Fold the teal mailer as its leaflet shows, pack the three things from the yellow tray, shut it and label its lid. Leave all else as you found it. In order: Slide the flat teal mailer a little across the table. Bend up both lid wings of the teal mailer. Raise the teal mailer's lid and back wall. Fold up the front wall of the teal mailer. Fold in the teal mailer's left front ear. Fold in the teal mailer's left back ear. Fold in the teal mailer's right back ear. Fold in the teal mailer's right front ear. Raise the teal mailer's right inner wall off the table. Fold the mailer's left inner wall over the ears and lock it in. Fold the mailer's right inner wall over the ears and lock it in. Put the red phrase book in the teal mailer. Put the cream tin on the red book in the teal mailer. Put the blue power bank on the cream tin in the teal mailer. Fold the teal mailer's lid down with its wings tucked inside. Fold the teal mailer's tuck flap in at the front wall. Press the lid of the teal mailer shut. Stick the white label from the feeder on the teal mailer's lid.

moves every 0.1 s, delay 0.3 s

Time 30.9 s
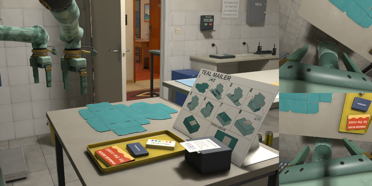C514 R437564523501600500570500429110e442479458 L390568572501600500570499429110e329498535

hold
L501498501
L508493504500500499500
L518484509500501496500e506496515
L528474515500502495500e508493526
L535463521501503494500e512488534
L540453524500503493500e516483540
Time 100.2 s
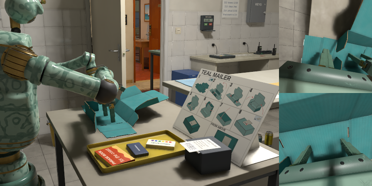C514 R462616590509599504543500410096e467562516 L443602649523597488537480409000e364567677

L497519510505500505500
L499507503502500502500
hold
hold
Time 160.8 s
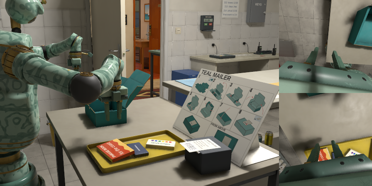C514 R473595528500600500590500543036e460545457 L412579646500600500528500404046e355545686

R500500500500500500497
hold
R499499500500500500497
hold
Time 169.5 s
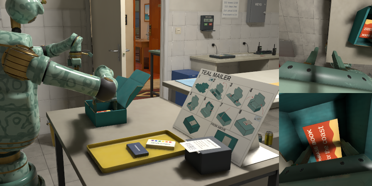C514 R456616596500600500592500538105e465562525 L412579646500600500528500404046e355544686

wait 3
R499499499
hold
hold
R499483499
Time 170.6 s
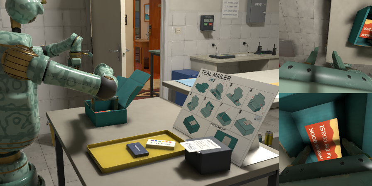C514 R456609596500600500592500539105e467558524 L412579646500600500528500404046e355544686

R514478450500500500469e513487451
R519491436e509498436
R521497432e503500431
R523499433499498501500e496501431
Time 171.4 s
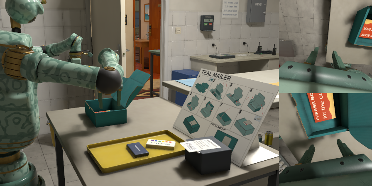C514 R469592557500600501591500541074e471547485 L412579646500600500528500404046e354544686

R547504452499476500500
R550504457499473499500
R553505459500470499500
R554505460500469499500
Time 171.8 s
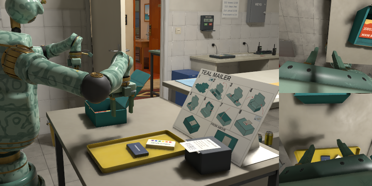C514 R487593534499600501577500564074e464548466 L412579646500600500528500404046e354544686

R553505461500470499500
R546505466500474499500
R537505472500479499500
R521502484500488499500
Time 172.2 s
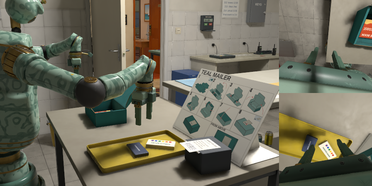C514 R509595517499600500542500591074e462550463 L412579646500600500528500404046e354544686

R507501494
R501500499
R500500500499500499500
hold
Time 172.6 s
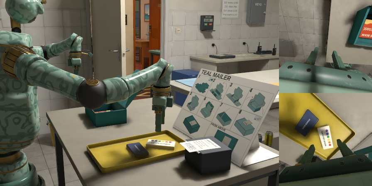C514 R519597509499600501523500597074e463552465 L412579646500600500528500404046e355544686

R500501500
R500510500
R501520500
R502529500
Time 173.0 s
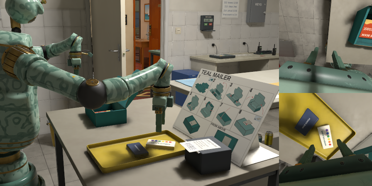C514 R520597509500600500523500597074e463552466 L412579646500600500528500404046e355544686

R502533500
R500530500
R499522499
R500513500
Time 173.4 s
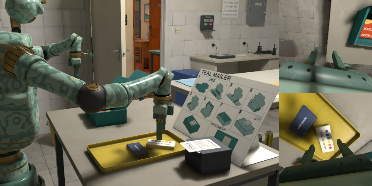C514 R520609509499600500523500597074e462557467 L412579646500600500528500404046e355544686

R500507500
hold
hold
R499499500500500500497
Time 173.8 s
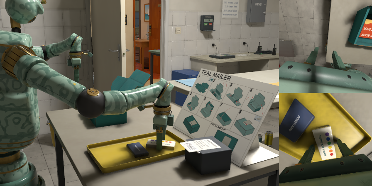C514 R521616509500600500523500597074e461560468 L412579646500600500528500404046e355544686

hold
R500500500500500500497
R500500500500500500497
R499499500500500500497
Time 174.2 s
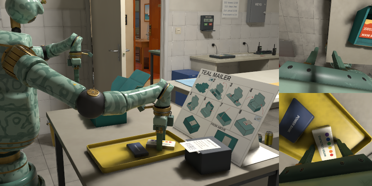C514 R520616509500600500523500597071e461560468 L412579646500600500528500404046e355544686

R499499500500500500497
R500499499500500500497
R500500499500500500497
R500499500501500500497
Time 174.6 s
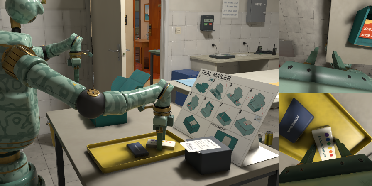C514 R520616509500600500523500597065e461560468 L412579646500600500528500404046e355544686

R499499500500500499497
R499500500500500499497
R499500500500500500497
R500499500500500500497
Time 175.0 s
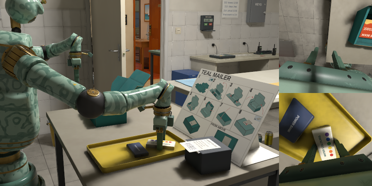C514 R520616509500600500523500597059e461560468 L412579646500600500528500404046e355544686

R500499500500500500497
R500500500500500500497
R499500500500500500497
hold
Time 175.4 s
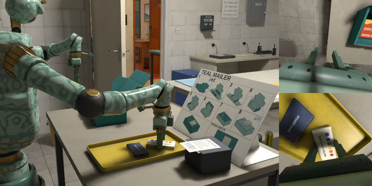C514 R520616509500600500523500597053e461560467 L412579646500600500528500404046e355544686

R500500500500500500497
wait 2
R499487500
R499473500
R495463503500503500500
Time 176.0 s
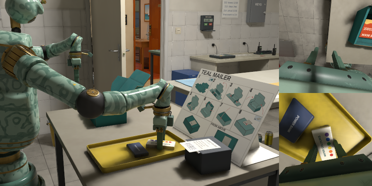C514 R520616509500600500523500597052e461560468 L412579646500600500528500404046e355544686

R487461509500507500500
R472470519500515500500
R459482528500523501500
R451490534500527501500
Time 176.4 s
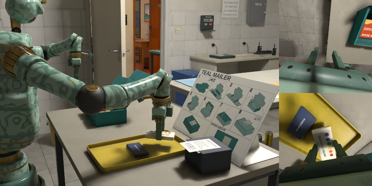C514 R518602511501600500527500596052e462555465 L412579646500600500528500404046e355544686

R450492536500528501500
R449493536500528501500
R451493536500527501500
R453494539500525501500
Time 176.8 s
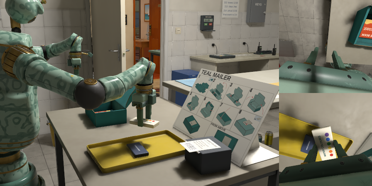C514 R499596524501600500560499580052e462550463 L412579646500600500528500404046e355544686

R456495541500522501500
R460496544500518501500e516499535
R464496547500514501500e516500543
R469497550500509501500
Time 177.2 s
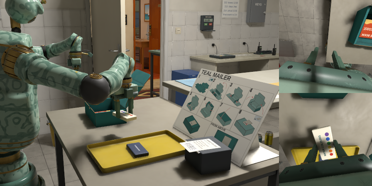C514 R479594541501600500585499553052e466548470 L412579646500600500528500404046e355544686

R474497552501506500500
R478499553501503500500
R481499553
R481499553e499501555
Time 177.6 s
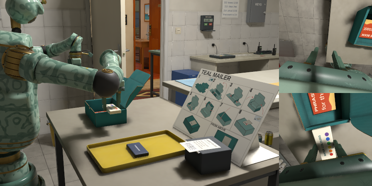C514 R466593562500600500592500539052e472547491 L412579646500600500528500404046e355544686

R482499553e494502554
R484500547e492502547
R487499537
R493499521
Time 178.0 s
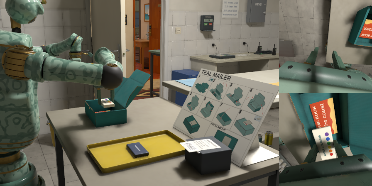C514 R458593585500600499592500538052e472547515 L412579646500600500528500404046e355544686

R498499507
hold
hold
R503510502
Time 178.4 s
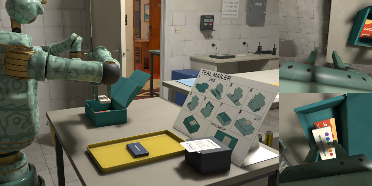C514 R455593595500600500592500538052e470546525 L412579646500600500528500404046e355545686

R506521503
R504528502
R502531500
R500531500
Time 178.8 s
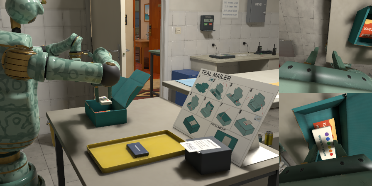C514 R456597596500600500592500538052e469550525 L412579646500600500528500404046e355545686

R499527500
R499517500e495515499
R500507499500500500515e497509499
hold
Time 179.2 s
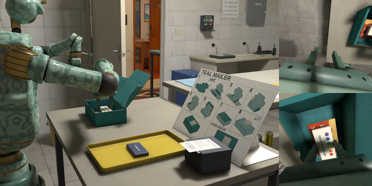C514 R456610596500600500592500538052e467559524 L412579646500600500528500404046e355545686

hold
R500500500
hold
hold
